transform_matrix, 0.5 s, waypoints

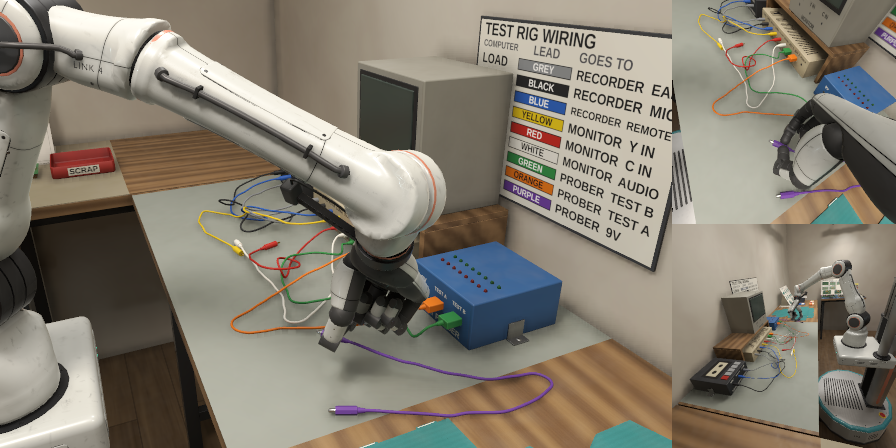R 492 -204 52, -36 10 -93, 74 64 -21, 0, tips 25 54 155, 27 78 157, 9 64 89, -14 61 80, -31 59 72. Base. Camera 213 -801 519, 39 83 -40, 91 -42 0
matrix: -0.571 0.739 -0.357 0.492 0.763 0.638 0.102 -0.204 0.303 -0.214 -0.929 0.052; gripper: 0.000; thumb: 0.025 0.054 0.155; index: 0.027 0.078 0.157; middle: 0.009 0.064 0.089; ring: -0.014 0.061 0.080; little: -0.031 0.059 0.072
base: 0.000 0.000 0.000

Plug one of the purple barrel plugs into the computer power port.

matrix: -0.240 0.930 -0.277 0.498 0.922 0.308 0.235 -0.153 0.304 -0.199 -0.932 0.061; thumb: 0.028 0.075 0.143; index: 0.031 0.057 0.143; middle: 0.009 0.063 0.090; ring: -0.015 0.061 0.081; little: -0.031 0.059 0.073
